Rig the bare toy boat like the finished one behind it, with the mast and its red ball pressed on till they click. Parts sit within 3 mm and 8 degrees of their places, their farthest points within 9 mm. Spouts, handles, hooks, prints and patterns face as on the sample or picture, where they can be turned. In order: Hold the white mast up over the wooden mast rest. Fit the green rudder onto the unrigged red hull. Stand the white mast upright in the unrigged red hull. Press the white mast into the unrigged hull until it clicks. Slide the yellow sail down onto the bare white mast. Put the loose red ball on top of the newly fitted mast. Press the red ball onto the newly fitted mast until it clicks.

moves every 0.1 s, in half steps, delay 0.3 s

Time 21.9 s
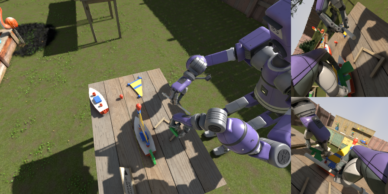C551 R544652361482591464420465451005t515535625i524555626m506555626r490543556e596659449 L538656322466591476557499418032t515486624i515423625m506455563r490458556e628644293

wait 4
B500498501
B500496502
B500495503
B499494504
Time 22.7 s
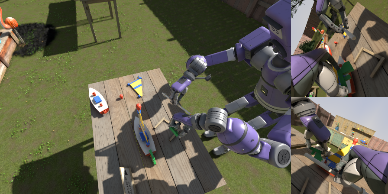C551 R544652361482591464420465451005t515535625i524555626m506555626r490543556e596659449 L538656322466591476557499418032t515486624i515423625m506455563r490458556e629644293

B499493505
B499491506
B500490507
B499488508
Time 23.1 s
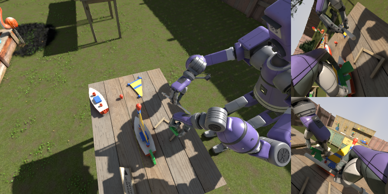C551 R544652361482591463420465451005t515535625i524555626m506555626r490543556e595659450 L538656323466591476557499418032t515486624i515423625m506455563r490458556e629644294

B499487508
B499485509
B499484510
B499483511
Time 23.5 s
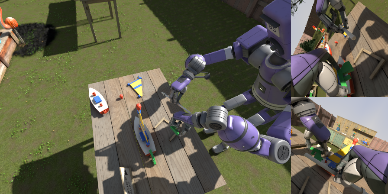C551 R544652362483591463422465449005t515535625i524555626m506555626r490543556e593659452 L539656324467591475559499419032t515486624i515423625m506455563r490458556e630644297

B499482512
B499481513
B499479513
B499478514
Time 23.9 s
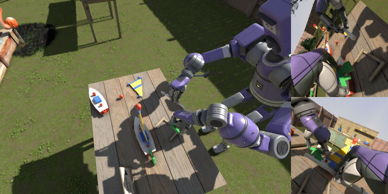C551 R544652365484591463423465447005t515535625i524555626m506555626r490543556e590659455 L540656326467591474561499421032t515486624i515423625m506455563r490458556e632644301

Rt501513495i499494497m500496498 B498477515
B498476516
B498474516
B499473517
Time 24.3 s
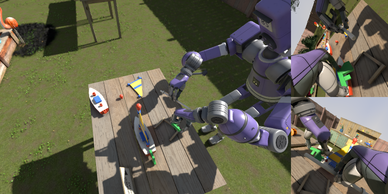C551 R543652367485591462425465444005t515535625i524555626m506555626r490543556e587659460 L541656328468591473564499423032t515486624i515423625m506455563r490458556e634644307

Rt502512496m499494497 B499472518
B498472518
B498470519
B498469520
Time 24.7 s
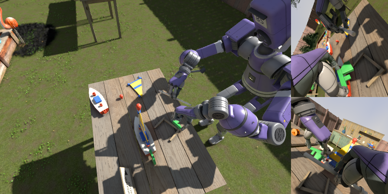C551 R543652371487591461428465440005t515536624i524555625m507556626r490543556e582659465 L543656332470591471568499426032t515486624i515423625m506455563r490458556e636644315

B498468521
B498467522
B498466522
B498464522
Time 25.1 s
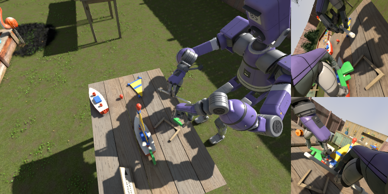C551 R543652374489591461431465437005t516536624i524555625m506555626r490543556e576659470 L544656335471591470571499429032t515486624i515423625m506455563r490458556e638644324

B498464523
B498463524
B498463524
B498462524
